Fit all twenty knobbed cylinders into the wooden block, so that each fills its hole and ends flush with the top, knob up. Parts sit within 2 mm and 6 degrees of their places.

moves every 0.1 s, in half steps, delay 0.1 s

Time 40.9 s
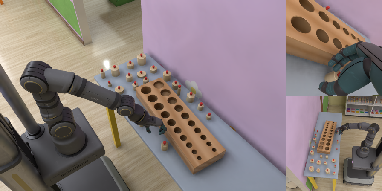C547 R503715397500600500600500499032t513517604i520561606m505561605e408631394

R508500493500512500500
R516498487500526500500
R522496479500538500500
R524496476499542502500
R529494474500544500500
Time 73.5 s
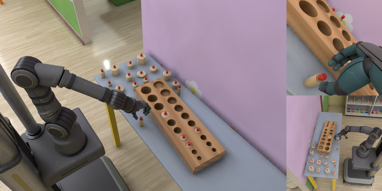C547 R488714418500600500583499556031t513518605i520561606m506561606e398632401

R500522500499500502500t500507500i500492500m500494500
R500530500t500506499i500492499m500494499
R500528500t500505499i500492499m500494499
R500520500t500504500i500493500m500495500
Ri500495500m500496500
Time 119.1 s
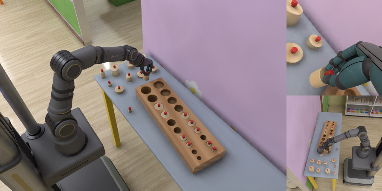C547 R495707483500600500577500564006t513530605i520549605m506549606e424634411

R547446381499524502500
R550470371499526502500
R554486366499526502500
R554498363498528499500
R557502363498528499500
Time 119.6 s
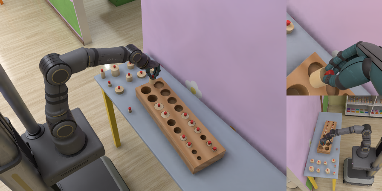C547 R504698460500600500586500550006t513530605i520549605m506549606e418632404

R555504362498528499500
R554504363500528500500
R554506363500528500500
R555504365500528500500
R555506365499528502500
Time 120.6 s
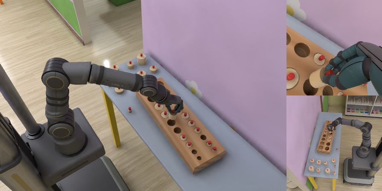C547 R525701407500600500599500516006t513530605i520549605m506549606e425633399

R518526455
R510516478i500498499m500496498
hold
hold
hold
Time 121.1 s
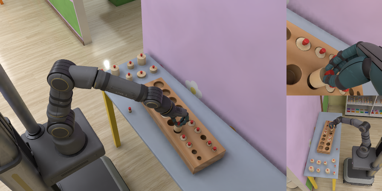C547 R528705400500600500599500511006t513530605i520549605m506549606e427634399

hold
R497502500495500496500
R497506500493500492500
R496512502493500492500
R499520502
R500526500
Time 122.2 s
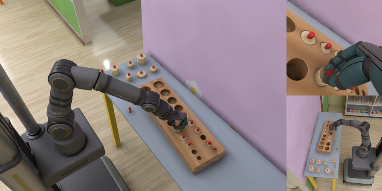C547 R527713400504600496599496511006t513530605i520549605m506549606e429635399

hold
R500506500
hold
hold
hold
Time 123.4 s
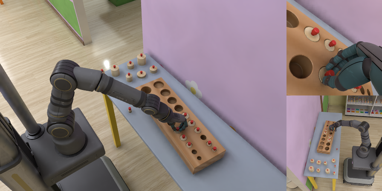C547 R527715400504600497599496511011t513528605i520552605m506552606e429635399

R497472500500498500500t500485499i500510500m500510499
R483462512502490501500t500491499
R464462525502478501500t500496500
R443474542503466503500
R431486550502456504500t500501500
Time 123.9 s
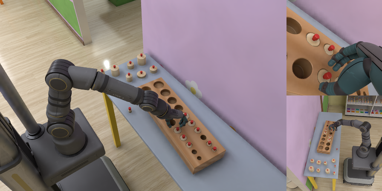C547 R523710403504600497598497519033t513516604i520562605m506562605e424633398

R422500558503452505500t500501500
R419508558503450505500
R418514560502448504500
R418518560502448504500
R418518560502448504500
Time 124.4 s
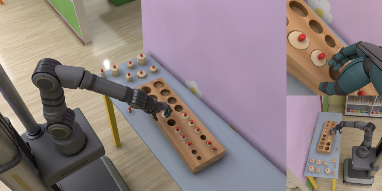C547 R507711414502600500586499551032t513517604i520562605m506562605e414631398

R418520560500448503500
R418520560500448503500
R418520560499448502500
R417522559499450502500
R417522559500450500500
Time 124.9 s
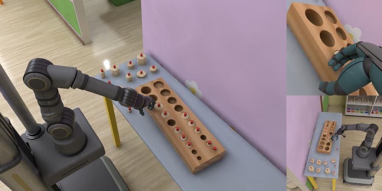C547 R491715426500600500564500577032t513517604i520562605m506562605e408631397

R418524560502450501500
R419526558502450501500
R430528552502454501500
R440530542500462500500
R462522528
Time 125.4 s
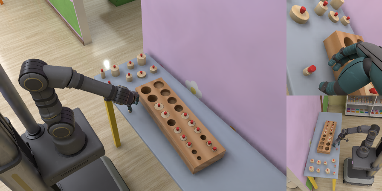C547 R476720437501600500536500593032t513517604i520562605m506562605e405631397

R480514515500488500500
hold
hold
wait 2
R500510500500500503500t500505500i500496500m499496500
R500520500
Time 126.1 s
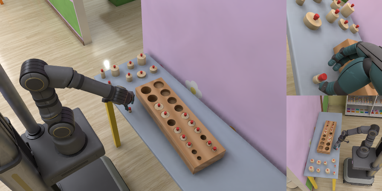C547 R473722439501600500531500595032t513517604i520562605m506562605e405631397

R501528498t500505500i500496500m500496500
R503528500t500504500i500496500m500496500
R503520500t500504500i500496500m500496500
Rt500504500i500496500m500496500
Rt500504500i500495500m500496500
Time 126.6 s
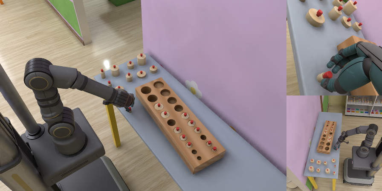C547 R473726439500600500531500595018t513524604i520555605m505555605e409631398

Rt500504500i500495500m500496500
R500500500t500504500i500495500m500496500
Rt500504500i500495500m500496500
Rt499505500i500495500m500496500
Rt500501500i499499500m500501500
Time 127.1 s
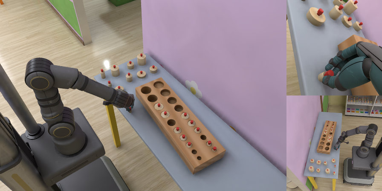C547 R473727439500600500531500595008t513529605i521549606m505549605e409631398

R501498498t500505498i499499499m500499499
R504482498
R509462492500504500500t501506498i499496499m500496499
R530442473500512500500
R552432452500524500500
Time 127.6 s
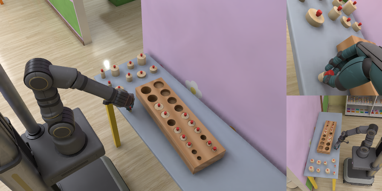C547 R474724438500600500532500595006t513530604i520549606m505549605e406631397

R576434428500536500500
R592444412500542500500
R599458403500548500500
R603468398498550499500
R606474398498550499500
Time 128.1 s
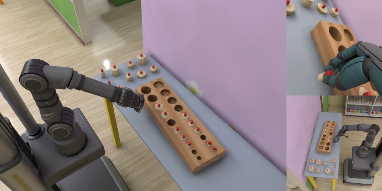C547 R489712424500600501554500584006t513530604i520548606m506549605e408631397

R607476396498550499500
R608476395500550500500
R608478395500552500500
R607478396498552499500
R607478396498552499500
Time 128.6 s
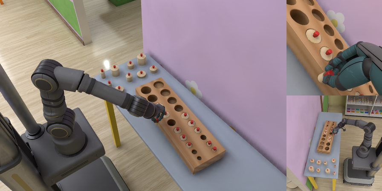C547 R509708403499600501579500561006t513530604i520548606m506549605e421632396

R607478396498550499500
R607478396498550499500
R607480396498550499500
R606484398498550499500
R602496402498548499500
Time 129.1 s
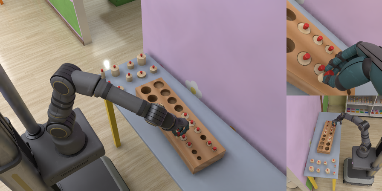C547 R530703382499600500595501531006t513530604i520548606m506549605e436638395

R594512409498546499500
R572532433500536497500
R549544455500524497500
R526538477
hold
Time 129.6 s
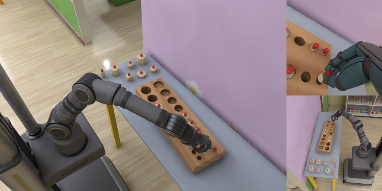C547 R545707367500600500600500505006t513530604i520548606m506549605e449646393

R504508498500502500500
hold
R500500500500500500500
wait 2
R497502500502500494500
R497506500505500491500
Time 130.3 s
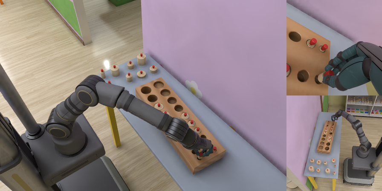C547 R546709366500600500600500504006t513530604i520548606m506549605e449646393

R496512499505500491500
R497516500
R498522499
R499524502
R500522500
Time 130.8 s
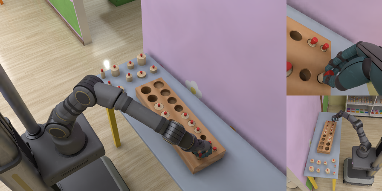C547 R545712366505600502600495504006t513530604i520548606m506549605e448646391

R500518500
hold
hold
hold
hold
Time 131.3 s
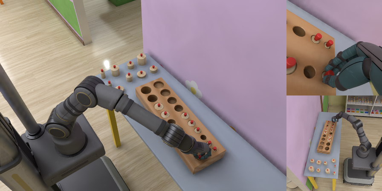C547 R545715366505600502600495504006t513530604i520548606m506549605e449646391

R502500501t500504499i500497499m500498499
R502502501t500501500i500499500m500499500
Rt500499500i500501500m500501500
Rt500499500i500502500m500502500
Rt500498500i500502500m500502500
R500498500t500498500i500503500m500503500
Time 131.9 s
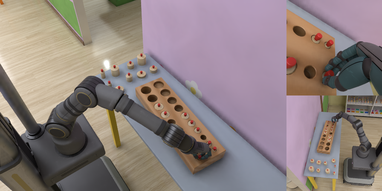C547 R546715366505600502600495504010t513528605i520550606m506551605e449646391

R500484500t500495500i499507500m500505500
R497468503t500490500i499511500m500510500
R485458519499496502500m500509500
R469456539499490502500
R445466568497482503500
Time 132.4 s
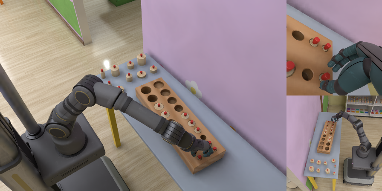C547 R544710368504600502600496506030t513518605i519561606m506561605e446644392

R426480592497476503500
R413494607498474506500
R407502612498472506500
R406508617498470506500
R406512617499470504500
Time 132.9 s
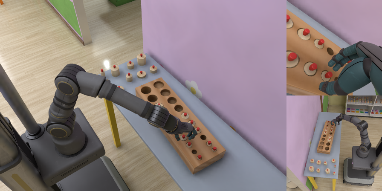C547 R528708388502600500597498523032t513517605i519561606m506562605e431635397

R406514617499470504500
R404514615499470502500
R405514614499470502500
R404514615499470502500
R405514614500470503500
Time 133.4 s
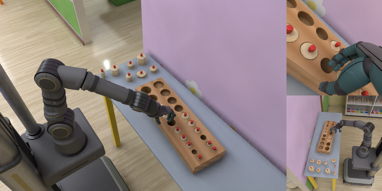C547 R509711411501600500591499542032t513517605i519561606m506562605e415631397

R405514614502470501500
R405514614502470501500
R404514615502470501500
R405514614500470500500
R405514614499470502500
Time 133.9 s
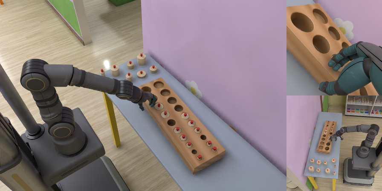C547 R491714434501600500581500559032t513517605i519561606m506562605e405631396

R405514614499470502500
R404512615500470503500
R404512615502470501500
R405514614502472501500
R407516612502472501500
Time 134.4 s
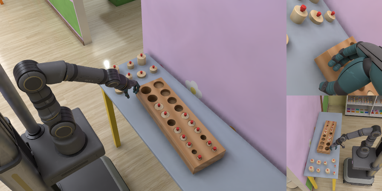C547 R472716457500600499567500574032t513517605i519561606m506562605e401631396

R412518609502472501500
R425520593502476501500
R442524572502480501500
R464518545
hold
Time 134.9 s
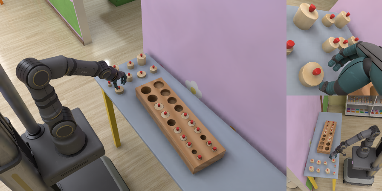C547 R458720474500600500555500583032t513517605i519561606m506562605e404631400

hold
hold
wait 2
R501500498
hold
R501506498t500507500i501493500m500495500
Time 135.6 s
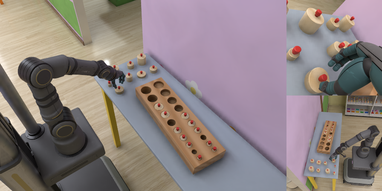C547 R457721475500600500554500584032t513517605i519561606m506562605e405631400

R503516497
R503526497t500506500i500492500m500495500
R503528497t500505500i500492500m500495500
R503524497t500505500i500492499m500495500
Rt500505500i500492499m500495500
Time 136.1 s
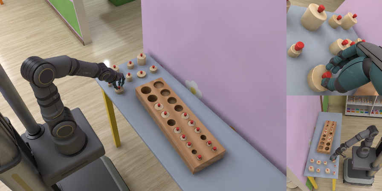C547 R458725475500600500554500584013t513526605i520550606m506554605e407631401

Rt500505500i500493500m500495500
Rt500506500i500494500m500495500
Rt500501500i499496500
Rt500505498i499497498m500498498
Rt500506498
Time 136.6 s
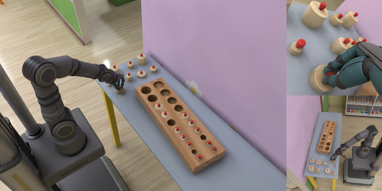C547 R458726474500600500554500584005t512528605i520542606m506550606e408631402

Rt501509498i500498500m500496499
hold
R502490501501500498500
R503474500503500497500
R511448496504502495500
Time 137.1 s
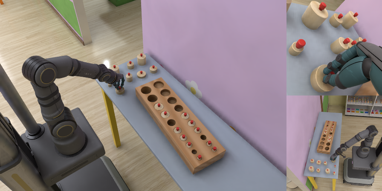C547 R458725475501600500554499584003t513531605i520542605m506551607e407631401

R528420491505506494500
R552408483505512494500
R580410474505516494500
R604426466505522494500
R621446462505524494500
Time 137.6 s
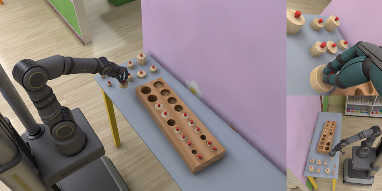C547 R468709471505600504560494579003t513531605i521542605m506551607e401631398

R632466458505526494500t500506498m499494497
R638478457505528494500
R638488457507528495500
R638490457507528495500
R636496456507528495500
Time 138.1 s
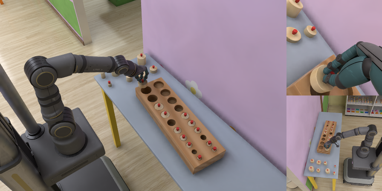C547 R494704463509599506574489567003t513531605i521542605m505550606e412631401

R633500456508528493500
R617512463508524493500
R592522469508518493500
R559524481505512494500
R533518488
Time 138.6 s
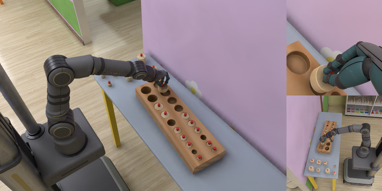C547 R516706456513599509582484555003t513531605i521542605m505550606e424634404

hold
hold
hold
hold
R496506502501500496500
R493512505502500494500
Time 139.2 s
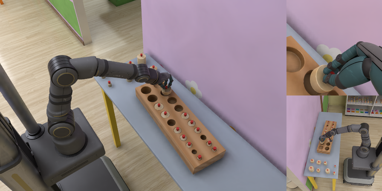C547 R517708456515598509583482553003t513531605i521542605m505550606e426634404

R493516502502500494500
R494518501
R494512498t499506498
R494508495
R498504499494500511500
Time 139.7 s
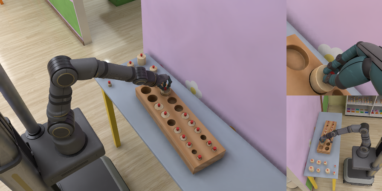C547 R516710456518598510582479553003t513531605i520542605m505550606e425634403

R505504504486500520500
R511506506483500525500
R512510504484500523500
R510516503
R507520501494500508500
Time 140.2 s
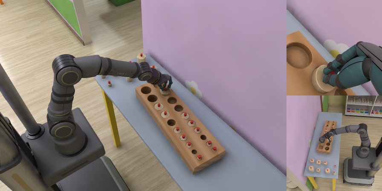C547 R517712456505600502584495554003t513531605i520542605m505550606e429636407

R503522503
R503518500
hold
hold
hold
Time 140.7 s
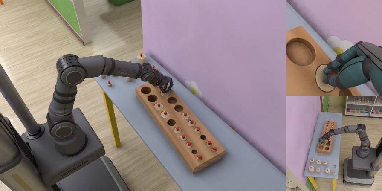C547 R517715456504600501584497555003t513530605i520542605m505550606e431636408

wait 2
R500502500t499503499m500497499
Rt500499500i500500501m500499500
Ri500501500m500501500
Rt500499500i500502500m500502500
Rt500498500i501505501m500503500
Rt500497500i501505501m500503500
R501486498t500491499i502517499m500507499
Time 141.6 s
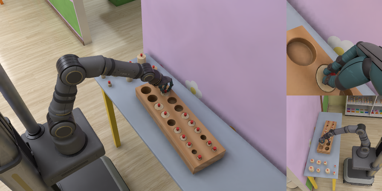C547 R517715457504600501584497555006t513528605i520542605m505553606e431636408

R500472503t500485499i501521499m500512499
R488466521500498500500t500489499i500515499m500508499
R472472544500494503500t500495500i499509500m500503500
R452488575500488503500t500501500
R438502599499484504500i499501500
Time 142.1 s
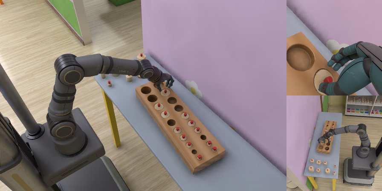C547 R515711460503600501583497556034t513515604i520561605m505562605e429636409

R427514616497482503500t500501500
R422522622497480503500
R421526624500480503500
R421528624500480503500
R422530622500480503500
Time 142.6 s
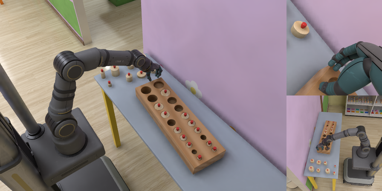C547 R501714483501600500575499566032t513517604i520562605m505562605e428637416

R424534619499480502500
R435536599500484500500
R451534576500488500500
R469524545502492501500
hold
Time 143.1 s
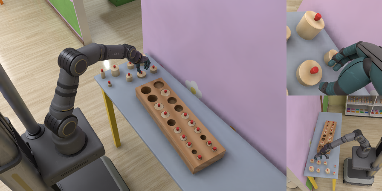C547 R488721503500600499568500574032t513517604i520562605m505562605e429642426

hold
hold
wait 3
R503500500
R504500498
hold
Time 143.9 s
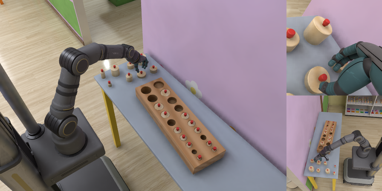C547 R487722505500600500566500575032t513517604i520562605m505562605e429642426

hold
hold
R500510497t500502500i500497500m500497500
R500520497t500504500i500495500m500495500
R498528499t500504500i500495500m500495500
R498528499t500504500i500495500m500495500
